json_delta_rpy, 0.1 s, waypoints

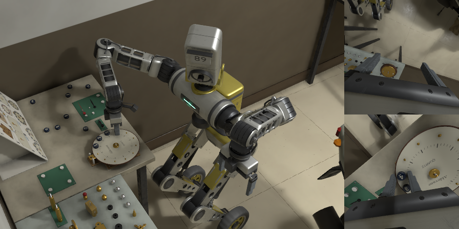R 365 -182 46, 0 0 -100, 47 88 0, 32. L 325 466 334, 0 0 -100, 0 100 0, 110. Base. Camera 1021 1009 1469, -45 -55 -70, -78 62 1

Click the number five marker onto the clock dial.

{"right": {"position": {"x": 0.7, "y": -6.8, "z": 16.2}}, "left": {"position": {"x": -0.1, "y": 0.1, "z": -0.1}}}
